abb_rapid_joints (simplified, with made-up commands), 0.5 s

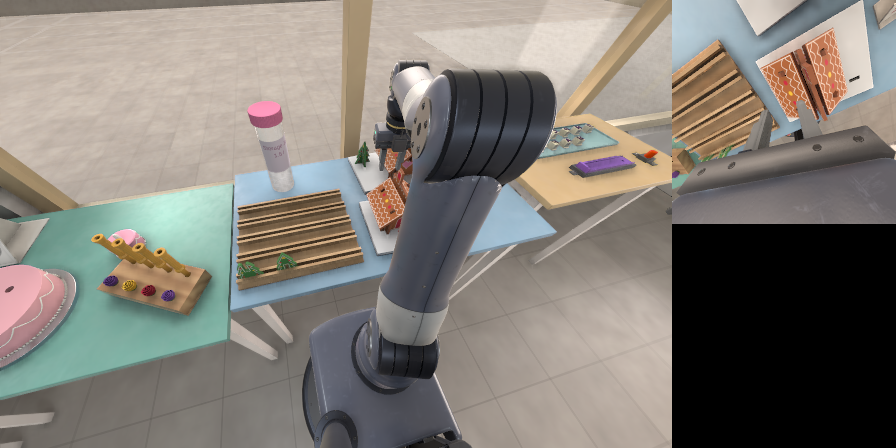R joints 18 24 74 -1 81 -6, 490 -145 249, 0 -1 -100, -21 -98 1, 37. Torso joints 517. Base. Head -14 53. Camera 13 135 668, 58 -14 -80, -24 -97 0
MoveAbsJ [18.4,24.3,73.9,-0.5,81.3,-6.2], v10, fine, tool0;
g_MoveTo 37.5;
Set_torso [516.8];
Set_base [0.0,0.0,0.0];
Set_head [-13.9,53.0];

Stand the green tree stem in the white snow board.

MoveAbsJ [2.8,15.6,85.2,-0.4,79.1,30.0], v300, fine, tool0;
Set_base [0.0,0.1,0.0];
